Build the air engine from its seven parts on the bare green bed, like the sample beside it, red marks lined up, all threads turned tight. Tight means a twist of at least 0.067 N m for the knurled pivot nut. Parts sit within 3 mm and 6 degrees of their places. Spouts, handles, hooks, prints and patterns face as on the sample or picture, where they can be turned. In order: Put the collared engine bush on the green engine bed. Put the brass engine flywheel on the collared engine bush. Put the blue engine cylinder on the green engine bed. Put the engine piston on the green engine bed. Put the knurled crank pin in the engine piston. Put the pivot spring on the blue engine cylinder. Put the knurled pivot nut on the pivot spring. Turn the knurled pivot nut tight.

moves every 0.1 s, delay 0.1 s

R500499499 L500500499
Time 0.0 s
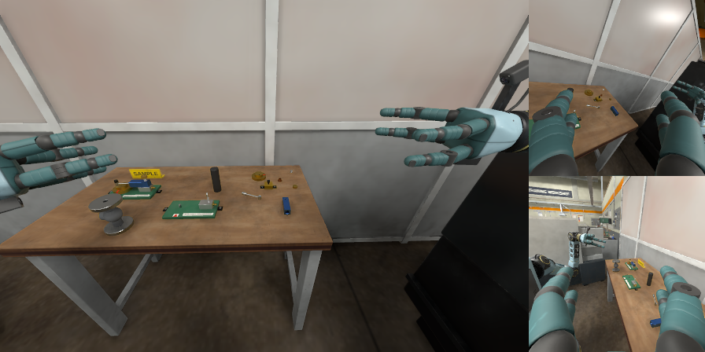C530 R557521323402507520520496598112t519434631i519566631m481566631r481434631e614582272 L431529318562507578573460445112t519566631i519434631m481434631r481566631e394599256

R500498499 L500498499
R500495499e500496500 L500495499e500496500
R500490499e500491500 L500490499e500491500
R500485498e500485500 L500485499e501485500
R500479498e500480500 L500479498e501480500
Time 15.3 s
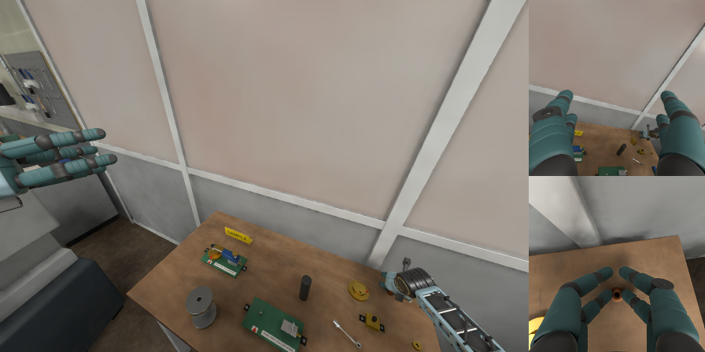C530 R624678345527587541583500445005t519488631i519510631m481514631r481486632e606609249 L431529318562507578573460445112t519566631i519434631m481434631r481566631e394599256

Rt500504500i500495500
Rt500504500
Rt500504500
Rt500501499i500496498m500497499r500503499
Rt500502498i500494497m500495498r500505498
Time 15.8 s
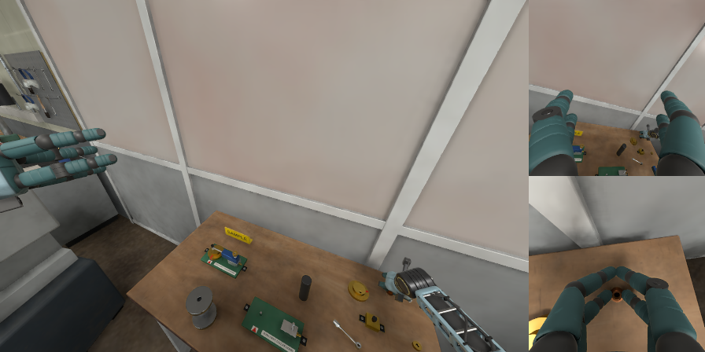C530 R624678345527587541583500445000t519493631i519506632m481514631r481486631e606609249 L431529318562507578573460445112t519566631i519434631m481434631r481566631e394599256

Rt500503498i500493497m500494498r500506498
Rm500495499
Rt500503499r500505499
hold
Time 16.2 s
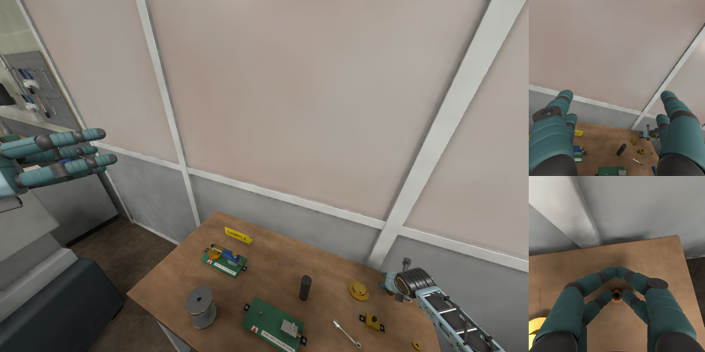C530 R624678345527587541583500445000t519492630i519505631m481513631r481487630e606609249 L431529318562507578573460445112t519566631i519434631m481434631r481566631e394599256

hold
Ri500495498
Rt500503499
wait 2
R500493499i500496498
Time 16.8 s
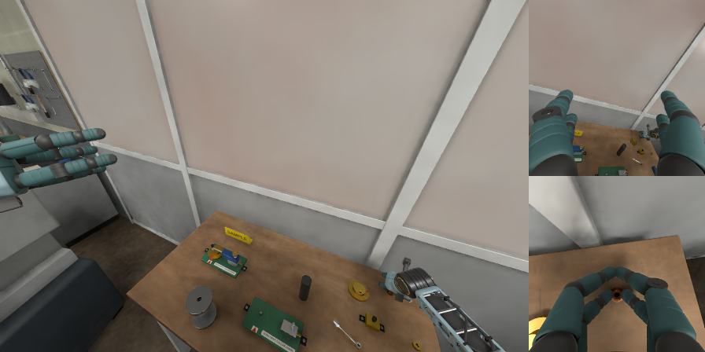C530 R624678345527587541583500445000t519492631i519505631m481513631r481487631e606609249 L431529318562507578573460445112t519566631i519434631m481434631r481566631e394599256

R500486499t500502499
R500482499
R500482499
R500487499
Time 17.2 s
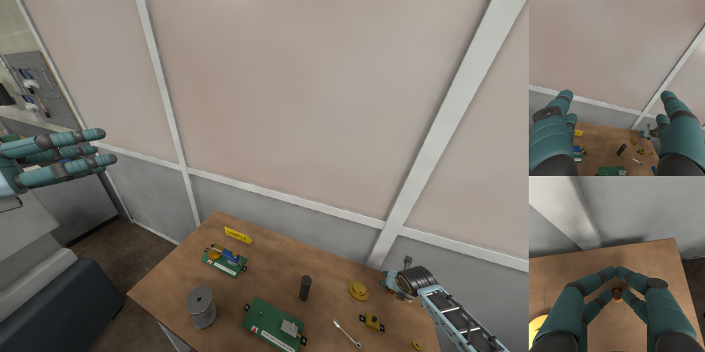C530 R624675345527587541583500445000t519492631i519505631m481513631r481487631e607608248 L431529318562507578573460445112t519566631i519434631m481434631r481566631e394599256

hold
hold
hold
hold
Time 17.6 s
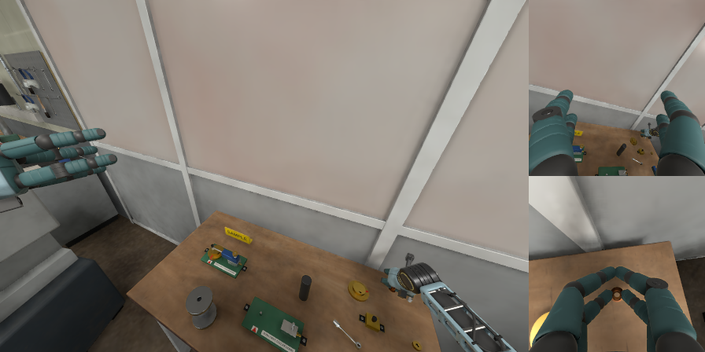C530 R624672345527587541583500445000t519492631i519505631m481513631r481487631e608607247 L431529318562507578573460445112t519566631i519434631m481434631r481566631e394599256

R498490498500499500500e506494499
R496479497499498500500
R489465492499495500500
R479456487499493501500
R466454482498490501500
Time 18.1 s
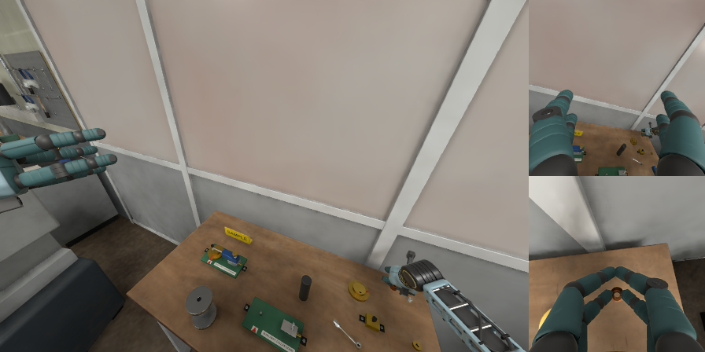C530 R623666344527587541585500447000t519492631i519505631m481513631r481487631e610605246 L431529318562507578573460445112t519566631i519434631m481434631r481566631e394599256

R455457477498488500500t500502499
R447464475498486500500e512485484
R441470474498485500500i500497498e509488487
R437476475498484500500e506492492
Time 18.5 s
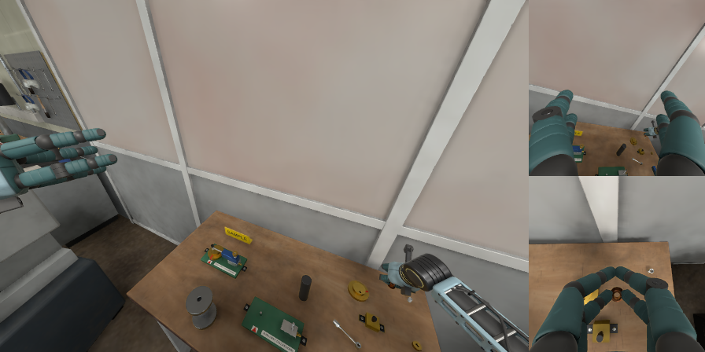C530 R611653338521588543590499457000t519492630i519505631m481513631r481487631e615600240 L431529318562507578573460445112t519566631i519434631m481434631r481566631e394599256

R435481476498483500500e503496496
R433485478498482500500e500501501
R432488479498481500500e497504506
R431491481498480501500
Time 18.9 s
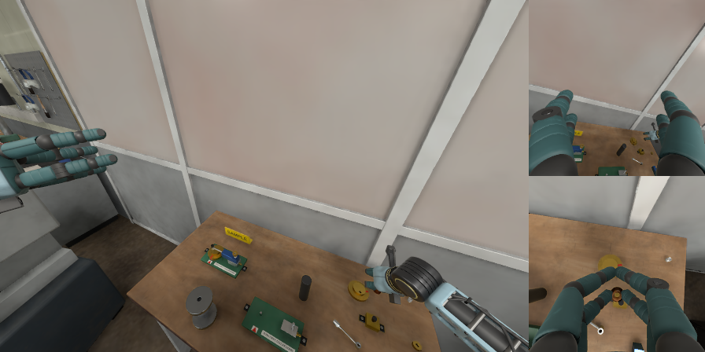C530 R590646331514588545597498474000t519492630i519505630m481513631r481487631e617598238 L431529318562507578573460445112t519566631i519434631m481434631r481566631e394599256

R431493483499480501500
R430495485499480502500
R430497487499479502500
R429499490499479502500
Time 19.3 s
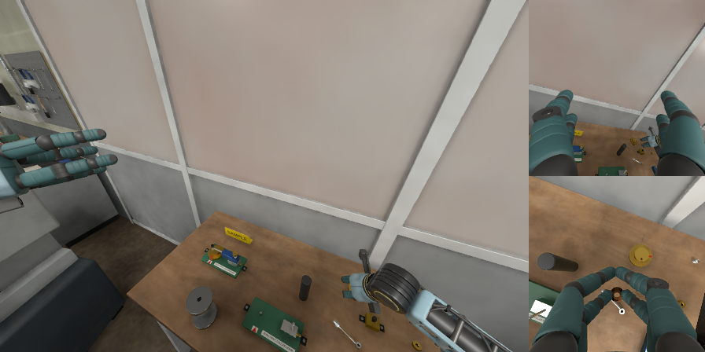C530 R571644326506589545600497493000t519492630i519505630m481513631r481487631e614602241 L431529318562507578573460445112t519566631i519434631m481434631r481566631e394599256

R429501492500479503500e473523524
R428504494500480503500
R429506495500480503500
R429509497501481503500
